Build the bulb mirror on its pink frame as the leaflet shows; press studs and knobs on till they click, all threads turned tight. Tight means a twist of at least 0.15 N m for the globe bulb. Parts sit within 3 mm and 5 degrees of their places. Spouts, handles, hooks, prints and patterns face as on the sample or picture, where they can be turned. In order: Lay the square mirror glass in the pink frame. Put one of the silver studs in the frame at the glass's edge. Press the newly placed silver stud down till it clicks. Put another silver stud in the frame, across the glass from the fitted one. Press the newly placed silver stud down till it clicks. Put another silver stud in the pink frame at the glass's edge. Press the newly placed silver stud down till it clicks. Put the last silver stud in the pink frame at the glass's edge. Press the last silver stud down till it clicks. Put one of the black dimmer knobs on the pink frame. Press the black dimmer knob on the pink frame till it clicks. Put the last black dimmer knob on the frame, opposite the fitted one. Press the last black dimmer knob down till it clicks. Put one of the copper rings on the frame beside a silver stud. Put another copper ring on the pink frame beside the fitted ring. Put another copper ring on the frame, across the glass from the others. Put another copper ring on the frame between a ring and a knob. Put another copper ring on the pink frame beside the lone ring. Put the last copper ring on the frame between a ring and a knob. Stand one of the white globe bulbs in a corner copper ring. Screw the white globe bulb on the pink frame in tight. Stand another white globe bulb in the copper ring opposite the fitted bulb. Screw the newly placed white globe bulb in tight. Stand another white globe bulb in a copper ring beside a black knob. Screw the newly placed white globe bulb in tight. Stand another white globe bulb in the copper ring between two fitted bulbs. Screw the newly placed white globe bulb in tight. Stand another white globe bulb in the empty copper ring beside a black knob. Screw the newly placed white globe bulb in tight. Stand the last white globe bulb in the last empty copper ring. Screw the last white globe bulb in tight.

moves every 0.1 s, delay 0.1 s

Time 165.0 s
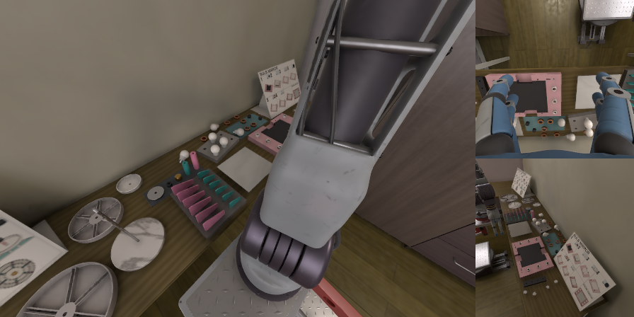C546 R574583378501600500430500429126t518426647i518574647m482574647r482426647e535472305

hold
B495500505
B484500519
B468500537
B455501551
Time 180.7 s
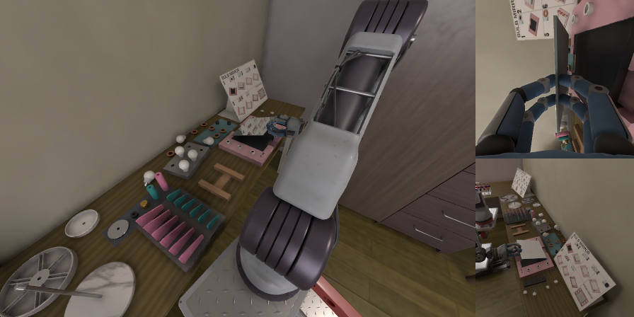C545 R540611417417518553515598489000t518499643i518512643m482513643r482499643e570513351

Rt500528478i500460472r500540461
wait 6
R500503500
R499507500
R499509501500500501500
R500509501
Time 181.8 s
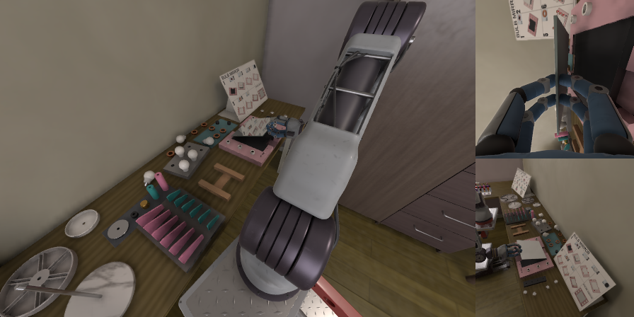C545 R540613417417518553514598488000t518499643i518512643m482513643r482499643e571515352

R500509500
R501509499
R503510498
R506512497501499499500
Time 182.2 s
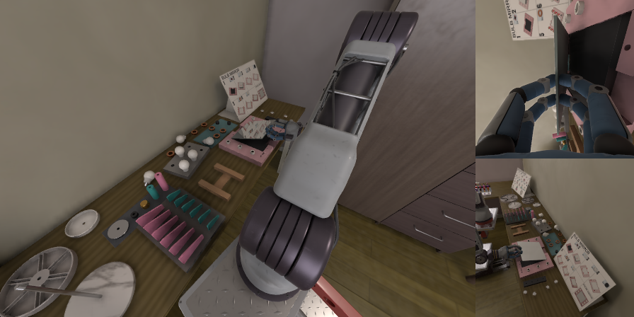C545 R540617417417518553514598488000t518499643i518512643m482513643r482500643e572518353

R505514497500499499500
R503516498499500499500m500461474r500540460
R502516498
R501515499500500498500
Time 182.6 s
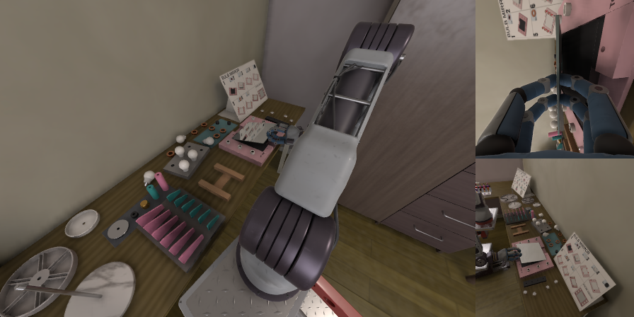C545 R542624416417520552516598488000t518500643i518513643m482513643r482500642e575523355

R501509500
hold
hold
hold
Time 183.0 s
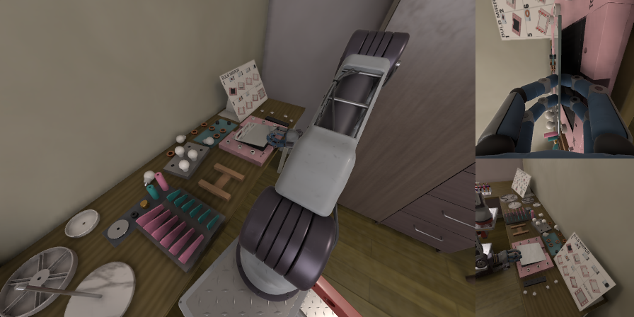C545 R542627416417521552517598488000t518500642i518513644m482513644r482500642e575524355

Rt500490502i500499500m500499500r500504498
Rt500476504r500484505
Ri500499500r500482506
Rt500475503r500480506
Rt500474500r500482503
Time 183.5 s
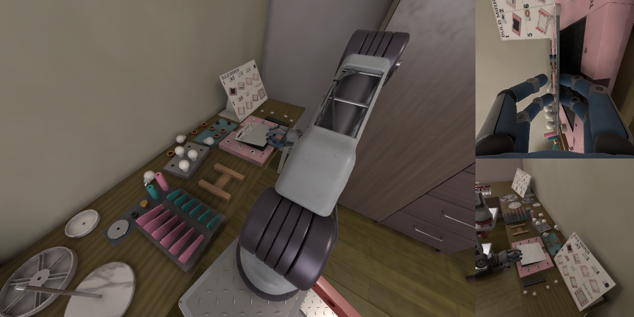C545 R542627416417521552517598488021t518476646i518514644m482514644r482484648e575524355

Rt500482500r500485501
Rt500491500r500486500
Rr500486499
hold
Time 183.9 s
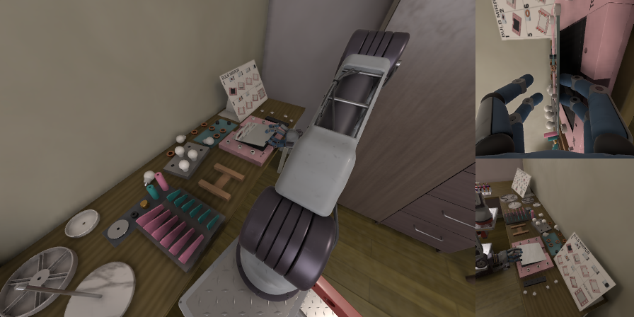C545 R542627416417521552517598488038t518459646i518514644m482514644r482467649e575524355

hold
R500500500499500500500
hold
hold
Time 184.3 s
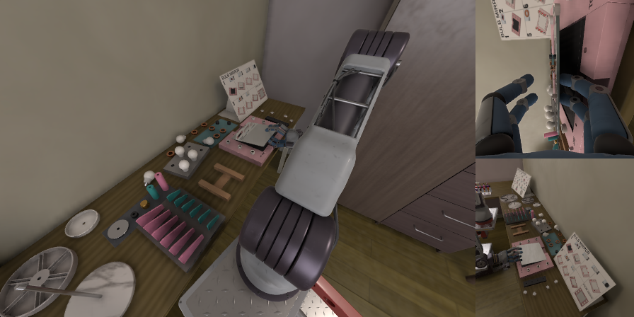C545 R542627416417522552517598487038t518460646i518514644m482514644r482461648e575524355

R500499499497500494500
R501499499493500488500
R501499499491500486500
R500501499491500486500
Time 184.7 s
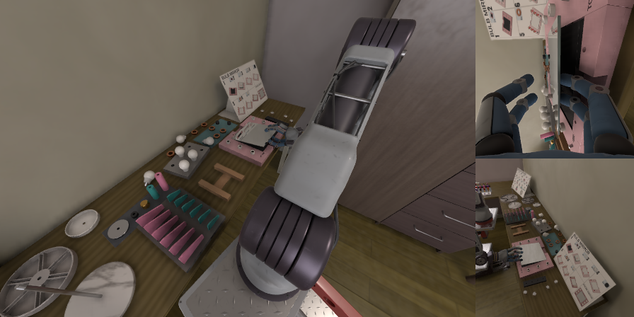C545 R543627415421537550531593479038t518460646i518514644m482514644r482461648e571517353

R500501500491500486500
R500501501490500486500
R499502501490500486500
R499503501491500486500
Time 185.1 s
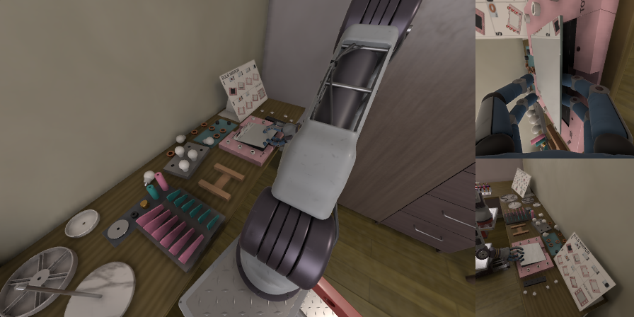C545 R543629415432559543549581467038t518460646i518514644m482514644r482461648e564507350

R499504501491500486500
R499504500491500486500
R498504500491500485500
R498504501492500486500
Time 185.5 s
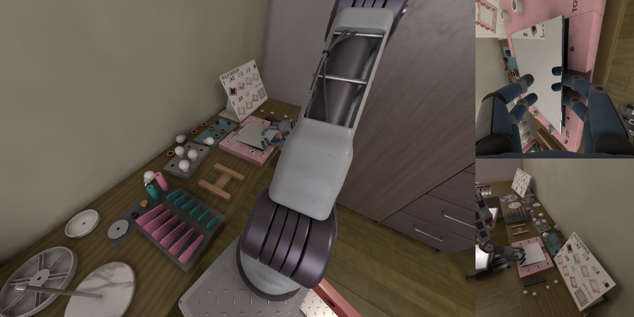C545 R543631415446577534565563458038t518460646i518514644m482514644r482461648e556501349

R498505502494500490500
R498504502496500494500
R498504502
R498504501
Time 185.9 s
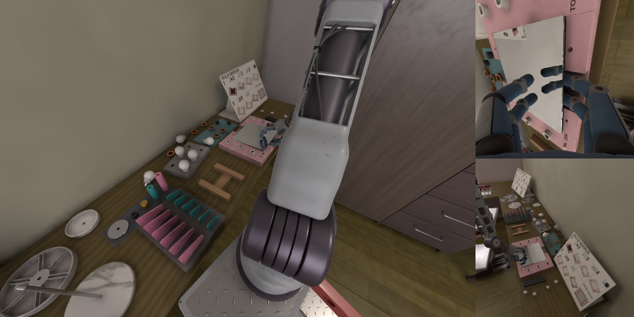C545 R543634416455584529571554454038t518460646i518514644m482513644r482461648e551501350

R499505500
R500504499
R503502498
R506500496
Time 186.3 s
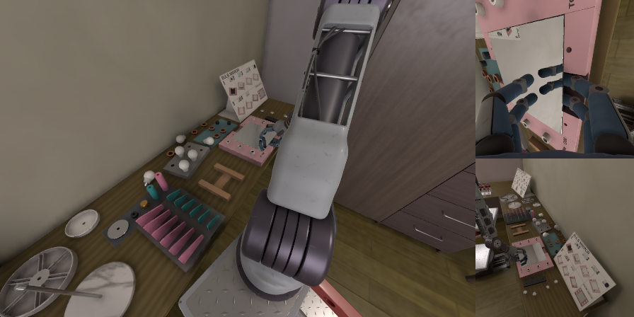C545 R543635415455584529571554454037t518460646i518513644m482513644r482461648e552502351

R508500495
R509498494
R508491494499500498500t500501500
R507483496498500496500t500500499r500499499
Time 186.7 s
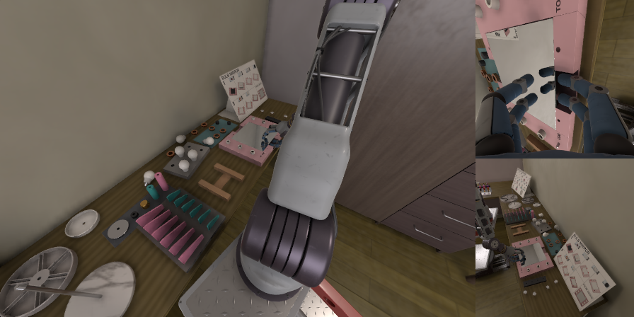C545 R547633413456585528572552454036t518460646i518513644m482512644r482461648e553500349

R504483498497500496500t500499500r500498499
hold
R500498500
R500500500
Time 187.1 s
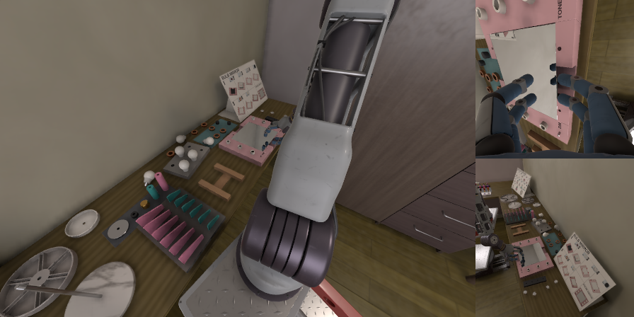C545 R548629413459587526573549452038t518459646i518513644m482512644r482459647e552497346

Rt500501500i500509502m500510503r500501500
R504495506499501498500t500504500i500512503m500512503r500504500
R509488514499502496500t500508500r500508499
R518485527498502493500t500510500i500506501r500510500
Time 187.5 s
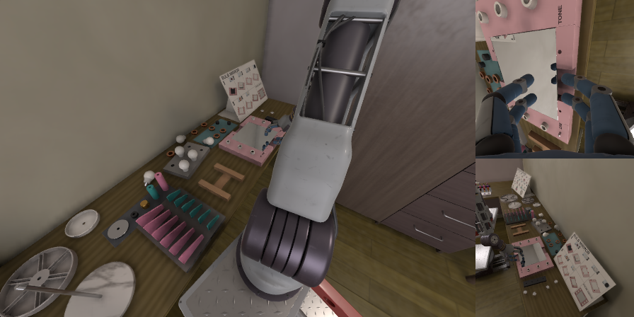C545 R550627415462589526574547451044t518462646i518522647m482522646r482462647e551496346

R527487540497504489500t500511500i500502500r500512500
R533490549496505487500t500502500i500498499m500499500r500502500
R535493552496506486500t500511497i500482494m500482494r500517496
R535497552497507485500t500502500i500501500m500501500r500502500
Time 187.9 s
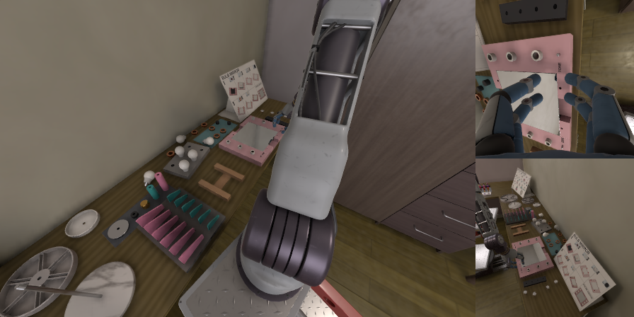C545 R564622435480595523577530444033t518471646i518520646m482520646r482472646e550502352

R535499552497506485500t500504501i500504501m500504501r500504501
R536501553497506485500
R535504553498506485500
R531508548499506486500t500501500
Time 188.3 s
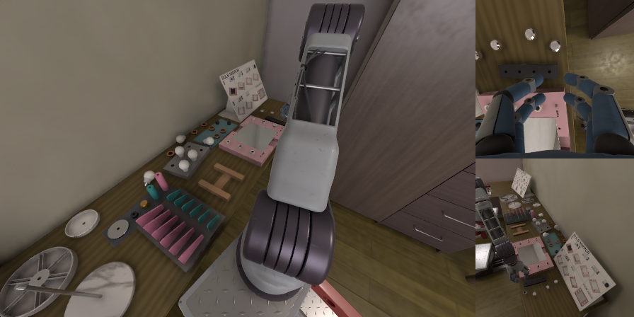C545 R580623458503598520576510436032t518475647i518523646m482524647r482476647e551520365

R528513542499505487500
R519516529499504491500
R508518514500502496500
R503512504
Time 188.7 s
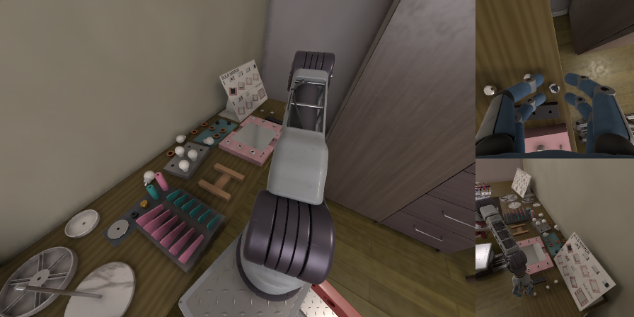C545 R589629471517597517573500432032t518476647i518524646m482524647r482476647e551540373

R500506501
R500502500
hold
hold
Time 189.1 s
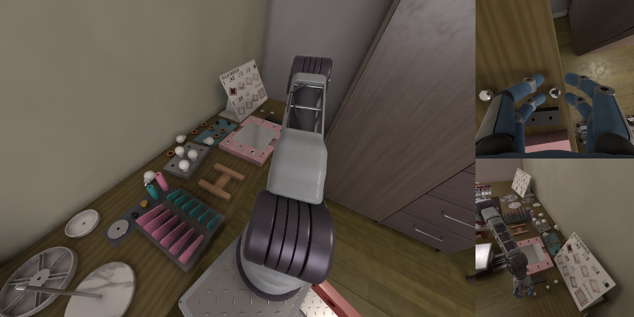C545 R589630471517597518573500432032t518476647i518524646m482524647r482476647e551540374

hold
R500506500500500499500
R500511500
R499513500
R500511500
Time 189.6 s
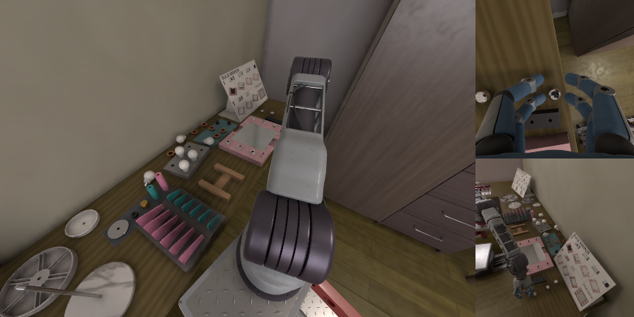C545 R589633471518597518573499432032t518476647i518524646m482524647r482476647e551542374

R500507500
hold
R500500500
hold
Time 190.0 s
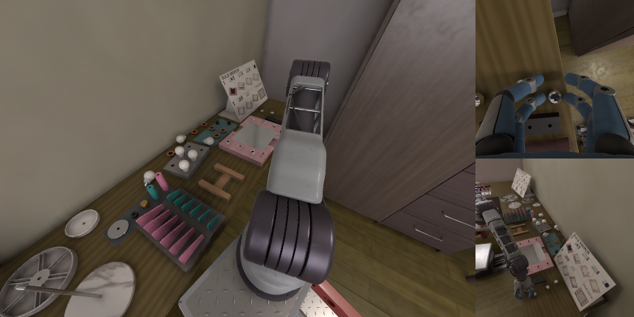C545 R589636471518597518573499432032t518476647i518524646m482524647r482476647e551543375

Rt500503500i500499500m500498500r500503500
Rt500506500i500495500m500495500r500506500
hold
Rt500505500i500495500m500495500r500505500
Rt500503499i500497499m500496499r500505498
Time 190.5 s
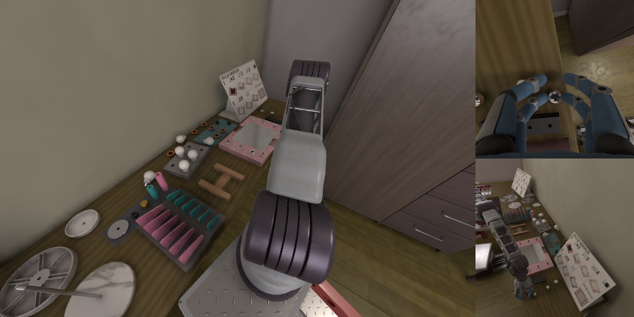C545 R589636471518597518573499432022t518482647i518519646m482520647r482481647e551543375

Rt500509497i500488496m500487496r500513495
Rt500501500i500499501m500498500r500501500
Rt500499501i500501501m500498500
R500498500
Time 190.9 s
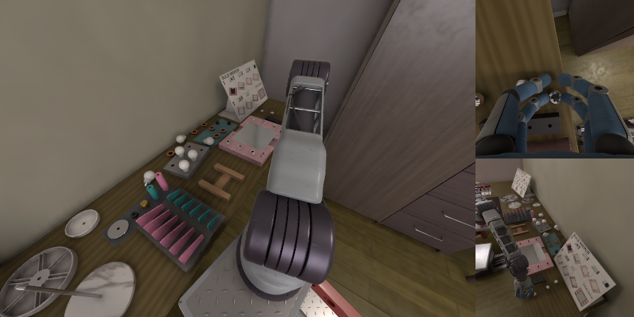C545 R589636471518597518573499432015t518484646i518516646m482519647r482482647e551543375

R500489500
R497479497500499500500t500499500m500497499r500502499
R488471484500496500500
R477469470499492500500
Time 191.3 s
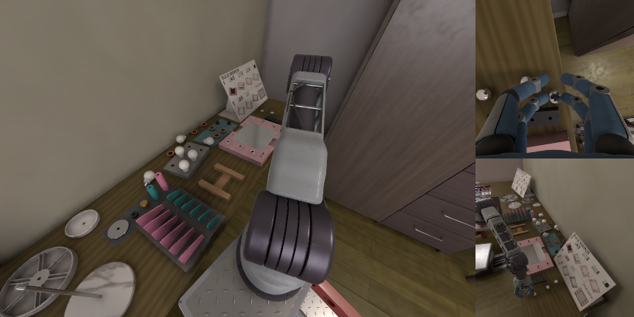C545 R586628468517597518575499434018t518483647i518517646m482518647r482482647e550534372

R468476458499489501500r500503499
R462489451499488501500m500497500
R460496447500488500500
R460501447500488500500
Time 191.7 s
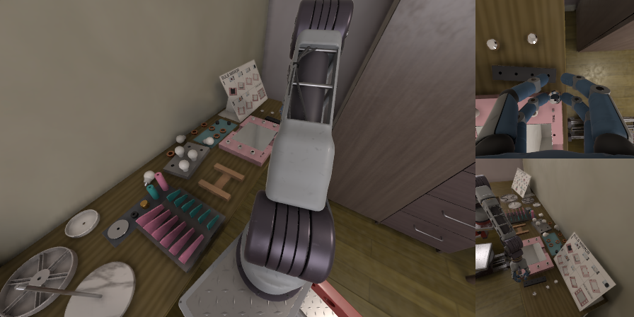C545 R571621449514597521585499448018t518483647i518517646m482518647r482482647e542507359

R463503450499488501500m500496499r500504499
R468506457499490501500
R480510473499494500500
R491514488499497500500m500496498
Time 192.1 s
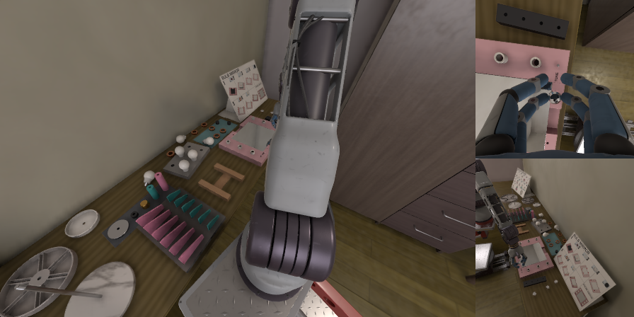C545 R557624431510597523592499461018t518483647i518517646m482518647r482482647e537496350

R497510497
Rr500505498
R500501500
hold
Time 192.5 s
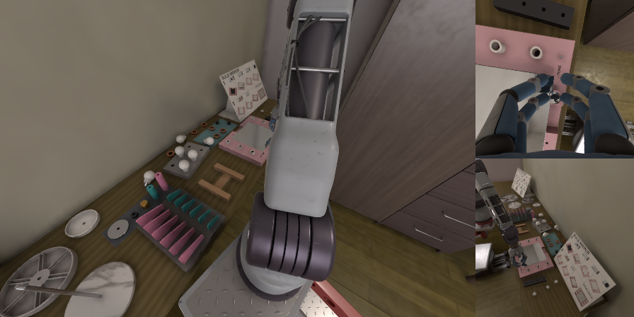C545 R557626430510597523592500461018t518483647i518517646m482518647r482482647e537497351

hold
Rm500495499
hold
Rr500505499
